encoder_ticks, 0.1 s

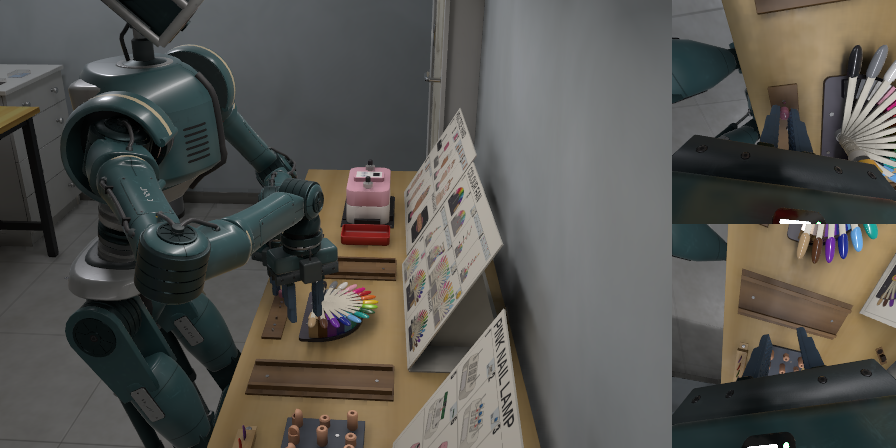R joints 72 60 -86 130 -105 87 130, 337 -216 151, 1 0 -100, 87 50 0, 36. L joints 30 28 -75 124 36 -102 152, 247 64 31, 0 1 -100, 94 -35 0, 13. Torso joints 420. Base. Camera 486 -1242 781, -8 91 -41, 100 8 -1
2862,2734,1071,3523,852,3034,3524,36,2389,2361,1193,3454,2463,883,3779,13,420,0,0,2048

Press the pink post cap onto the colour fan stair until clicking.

2862,2734,1071,3522,852,3034,3524,36,2415,2345,1219,3479,2502,833,3774,0,420,0,0,2048
